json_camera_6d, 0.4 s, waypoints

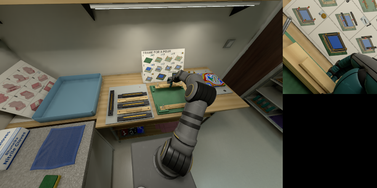R 254 -82 863, 0 66 75, -14 -74 65, 31, tips 12 17 105, 17 60 105, 3 61 105. Base. Head -9 49. Camera 654, 0 -66 -75
{"arm": {"position": [0.254, -0.082, 0.863], "rotation": [-0.991, 0.104, -0.089, -0.137, -0.744, 0.654], "gripper": 0.031, "thumb": [0.012, 0.017, 0.105], "index": [0.017, 0.060, 0.105], "middle": [0.003, 0.061, 0.105]}, "base": [0.000, 0.000, 0.000], "head": [-0.150, 0.850]}

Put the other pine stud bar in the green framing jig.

{"arm": {"position": [0.243, -0.084, 0.886], "rotation": [-0.992, 0.101, -0.081, -0.129, -0.746, 0.653], "gripper": 0.016, "thumb": [0.014, 0.039, 0.098], "index": [0.017, 0.046, 0.102], "middle": [0.003, 0.053, 0.103]}, "base": [0.000, 0.000, 0.000], "head": [-0.149, 0.848]}
